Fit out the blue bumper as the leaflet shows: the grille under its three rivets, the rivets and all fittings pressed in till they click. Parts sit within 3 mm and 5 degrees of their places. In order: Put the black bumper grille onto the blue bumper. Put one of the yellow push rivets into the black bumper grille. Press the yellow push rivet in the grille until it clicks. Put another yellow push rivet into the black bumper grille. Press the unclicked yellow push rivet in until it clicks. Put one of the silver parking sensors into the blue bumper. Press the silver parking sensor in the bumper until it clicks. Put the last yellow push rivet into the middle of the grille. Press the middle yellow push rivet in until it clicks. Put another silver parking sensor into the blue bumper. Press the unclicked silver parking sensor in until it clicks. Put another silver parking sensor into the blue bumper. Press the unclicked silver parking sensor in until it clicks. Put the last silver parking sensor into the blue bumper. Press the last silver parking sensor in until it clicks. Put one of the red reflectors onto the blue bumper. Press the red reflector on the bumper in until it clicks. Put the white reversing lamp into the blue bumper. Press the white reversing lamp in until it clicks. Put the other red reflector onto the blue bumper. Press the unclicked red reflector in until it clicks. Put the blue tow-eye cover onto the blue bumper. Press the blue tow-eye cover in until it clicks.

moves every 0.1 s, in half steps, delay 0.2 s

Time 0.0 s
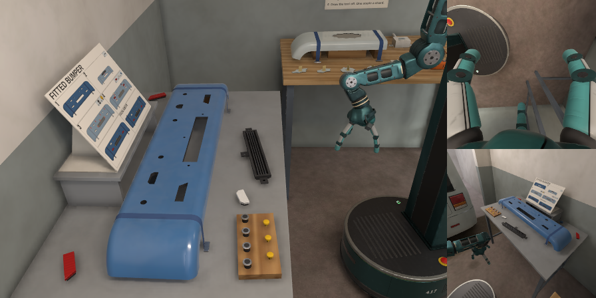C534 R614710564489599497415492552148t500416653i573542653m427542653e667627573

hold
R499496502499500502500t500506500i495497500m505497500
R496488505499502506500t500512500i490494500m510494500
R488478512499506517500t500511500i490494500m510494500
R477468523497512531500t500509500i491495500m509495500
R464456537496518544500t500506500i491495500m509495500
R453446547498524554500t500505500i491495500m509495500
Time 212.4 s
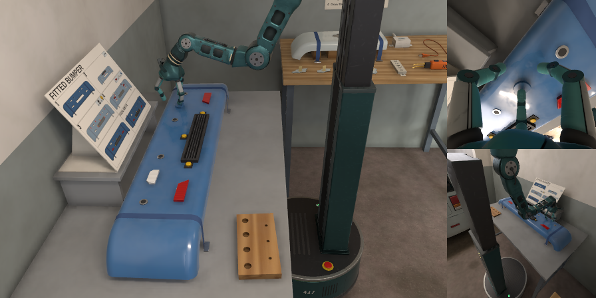C534 R441674607494600508599505511062t500461653i534520652m466520652e525627590

R499532502
Rm498501503
hold
Rm497502505
Rm497502506
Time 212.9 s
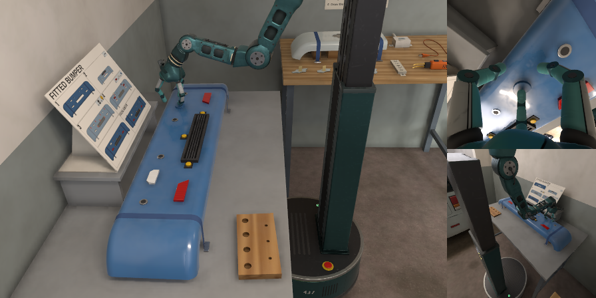C534 R441675607494600506599505511061t500461653i534520652m468519649e525627590

Rt500497500i503502500m493504506
R497516503t500491500i508504500m487508505
R498502504t500486500i512507500m479512504
R505482504506500507500t500483500i514508500m471517502
R516462507507498518500t500483500i515509500m465520498
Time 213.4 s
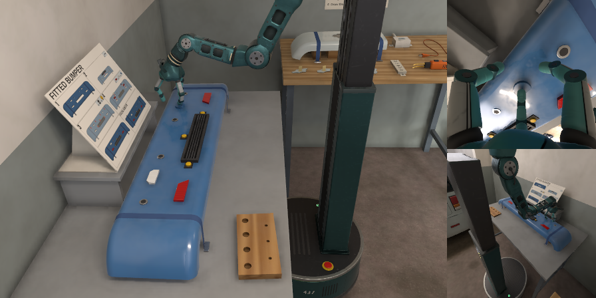C534 R441674607495600506599505511070t500455653i539523652m466520652e524627590

R536450518510496537500m480511496
R555452528513494551500m500500498
R565462537517496551500m509495500
R565468541519496546500
R556476537518498538500m505497500
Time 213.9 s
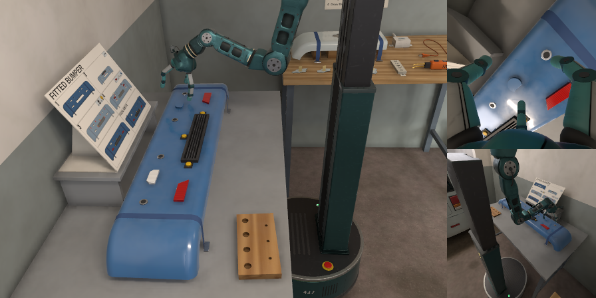C534 R449664613466593513593532516118t500435653i556532652m437537652e541633588

R547484532517500531500
R543488527517500525500
R542488525517502521500
R539490521516502518500
R541492522515504515500
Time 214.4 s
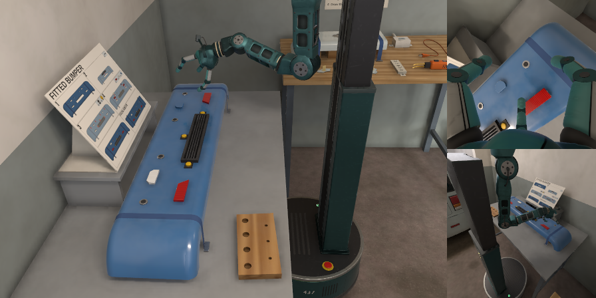C534 R462658622439575526579557524113t500435653i556532652m443533652e566634578

R554488532515506511500
R574484541517508505500
R590484548519512495500
R602482551518516488500
R608482552519520482500
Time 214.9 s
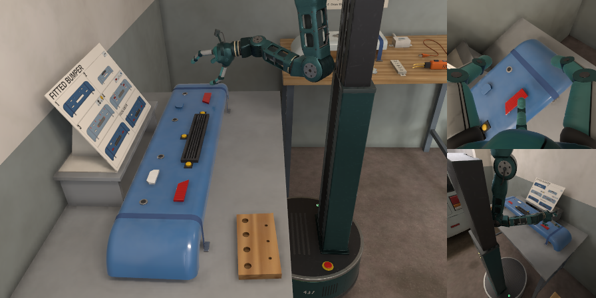C534 R477654631433563539574561529113t500435653i556532652m443533652e574632568

R605482550520522478500
R593484547520520480500
R578488541517516486500
R559494530512510492500
R541502520506504496500
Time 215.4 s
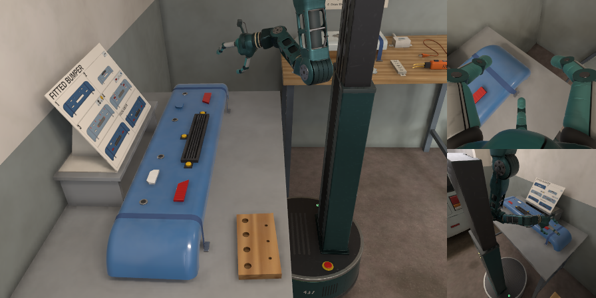C534 R505648646451562561586544525113t500435653i556532652m443533652e570629554

R523510512503502497500
R512512507501502498500
hold
hold
R500502500
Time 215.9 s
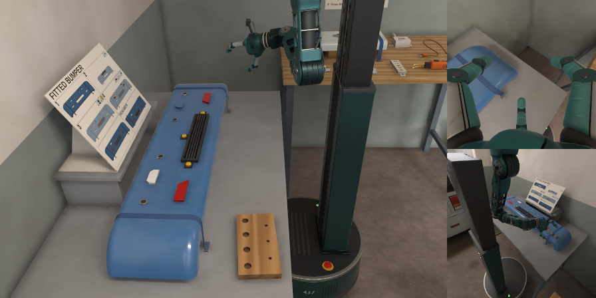C534 R513649650454560565588541524113t500435653i556532652m443533652e563629552

hold
hold
hold
hold
hold
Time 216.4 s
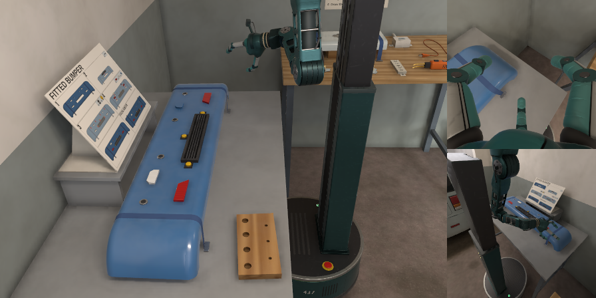C534 R513650650454560565588541524113t500435653i556532652m443533652e563629552

hold
hold
hold
hold
hold
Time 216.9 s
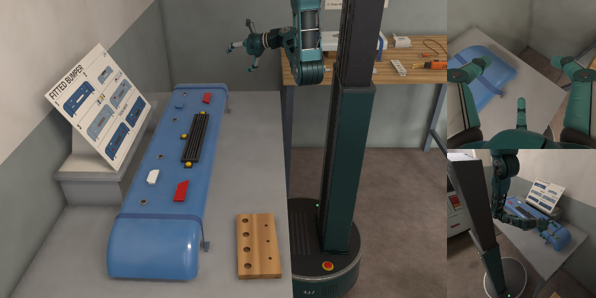C534 R513650650454560565588541524113t500435653i556532652m443533652e563629552

done
